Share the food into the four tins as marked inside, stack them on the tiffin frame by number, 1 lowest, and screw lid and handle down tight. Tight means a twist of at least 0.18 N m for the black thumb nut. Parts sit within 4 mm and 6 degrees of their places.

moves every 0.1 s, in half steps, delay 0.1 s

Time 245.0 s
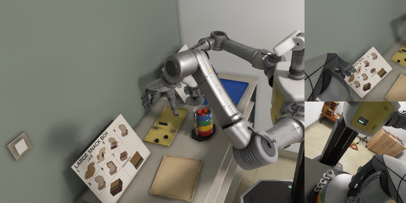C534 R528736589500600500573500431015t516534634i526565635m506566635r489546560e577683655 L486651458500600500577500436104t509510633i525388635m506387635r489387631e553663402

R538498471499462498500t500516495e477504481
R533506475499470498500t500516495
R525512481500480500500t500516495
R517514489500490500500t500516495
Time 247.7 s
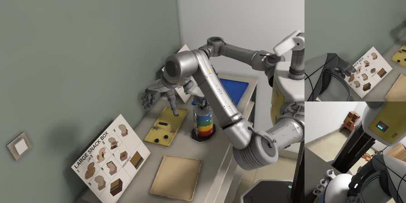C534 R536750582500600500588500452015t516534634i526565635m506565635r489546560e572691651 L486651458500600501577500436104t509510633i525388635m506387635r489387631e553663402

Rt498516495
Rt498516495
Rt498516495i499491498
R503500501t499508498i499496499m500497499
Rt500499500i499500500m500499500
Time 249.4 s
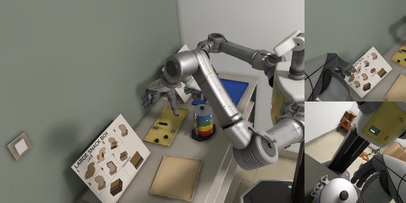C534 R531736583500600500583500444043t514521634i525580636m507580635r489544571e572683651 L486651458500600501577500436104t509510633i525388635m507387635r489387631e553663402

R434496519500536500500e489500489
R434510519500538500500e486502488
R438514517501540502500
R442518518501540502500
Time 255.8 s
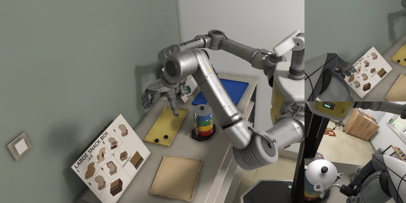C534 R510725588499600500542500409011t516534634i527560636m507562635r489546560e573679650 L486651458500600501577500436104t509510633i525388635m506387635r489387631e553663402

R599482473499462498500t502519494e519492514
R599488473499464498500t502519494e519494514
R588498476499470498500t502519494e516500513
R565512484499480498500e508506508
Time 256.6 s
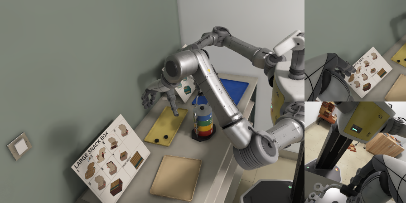C534 R537725581500600500570500428011t516534635i527560636m507562635r489546560e580676655 L486651458500600501577500436104t509510633i525388635m506387635r489387631e553663402

hold
R502512499500502500500
R501526497
R501532497500502500500
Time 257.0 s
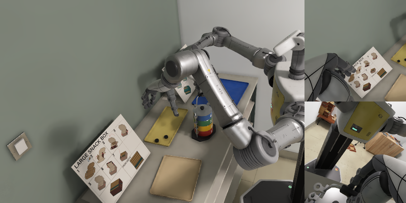C534 R537726581500600500569500428011t516534635i527560636m507562635r489546560e580677655 L486651458500600501577500436104t509510633i525388635m506387635r489387631e553663402

R502530499500502500500
R502526499
R504524500
R504520500
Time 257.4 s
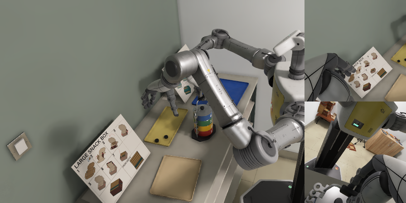C534 R537733581501600500568499427011t516534635i527560636m507562635r489546560e579681656 L486651458500600501577500436104t509510633i525388635m506387635r489387631e553663402

R503516501
R503514501
R503514501
R502508499
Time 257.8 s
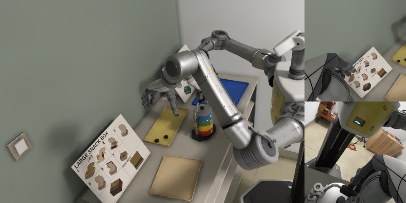C534 R537737581500600500568500427011t516534635i527560636m507562635r489546560e579683656 L486651458500600501577500436104t509510633i525388635m506387635r489387631e553663402

R502502499
hold
hold
R503506501e500500500
R503512501e497500497
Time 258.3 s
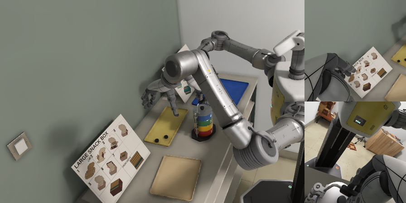C534 R537738581500600500568500427011t516534635i527560636m507562635r489546560e579683656 L486651458500600501577500436104t509510633i525388635m506387635r489387631e553663402

R503514501
R502510499
R502506499
hold
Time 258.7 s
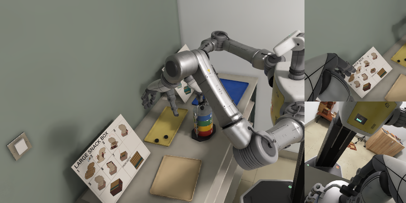C534 R537741581500600500568500427011t516534635i527560636m507562635r489546560e579684656 L486651458500600500577500436104t509510633i525388635m507387635r489387631e553663402

hold
R503502501t503515496i497491497m499494498
Rt501505499i499497499m500498499
R503500501t500499500i500501500m500501500
hold
R503498501i500501500m500501500
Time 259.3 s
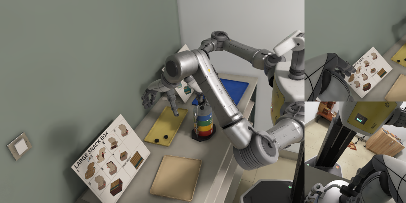C534 R537741581500600500568500427014t515532635i527561636m507563636r489546560e579684656 L486651458500600501577500436104t509510633i525388635m506387635r489387631e553663402

R503496501t500500499i500501500m500501500
R503488501t500498500i500503500m500503500
R504480500t499494499i500508499m500507499r500499503
R504462498t499492500i500512500m500510500r500498506
R502450499t499491500i499513500m500511500r500497507
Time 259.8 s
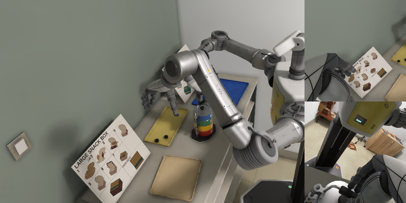C534 R537738581500600500568500427023t515528634i526567636m507568635r489546562e579682656 L486651458500600501577500436104t509510633i525388635m506387635r489387631e553663402

R503462501t499492500i499511500m500510500r500499506
Rt499496500r500499505
Rt500499500r500500503
Rt500501500r500500502
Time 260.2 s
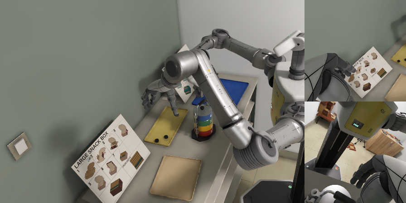C534 R537732581500600500568500427044t514520634i526580636m507579635r489543570e579680656 L486651458500600501577500436104t509510633i525388635m506387635r489387631e553663402

hold
Rt499498501i499505501m499496498
Rt498488502i497515502m498482487
Rt496477501i495522501m499469465
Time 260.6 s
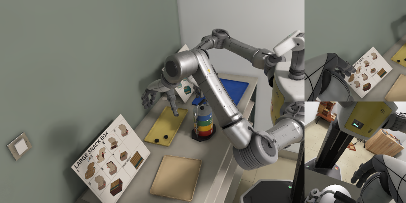C534 R537732581500600500568500427045t513519635i525583636m507577634r489544571e579680656 L486651458500600501577500436104t509510633i525388635m507387635r489387631e553663402

Rt496474498i494525498m500474455
Rt497481497i493517497m501487462
Ri496509497m501498484
Rm501499493
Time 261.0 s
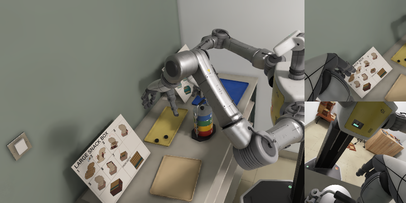C534 R537732581500600500568500427072t509491633i517610635m506547584r489544571e579680656 L486651458500600501577500436104t509510633i525388635m506387635r489387631e553663402

Rm500500497
R500496500501502502500t501504501i499500500m500500497
R496482500501504502500t501507501i499497500
R489470500501510502500t502510501i500494500
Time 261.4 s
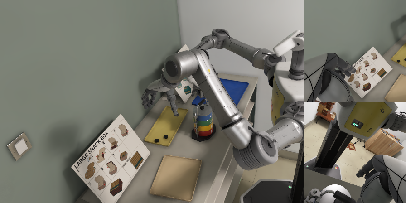C534 R536732581500600500568500426069t509492634i516608636m507547581r489544571e579680656 L486651458500600501577500436104t509510633i525388635m506387635r489387631e553663402

R478472500498520501500t501510500i500491500
R467482499498532501500t501510500i500491500e501486497
R461494499500538500500t502509500i500490500e496492495
R459502500500538500500t501510500i500490500e497498497
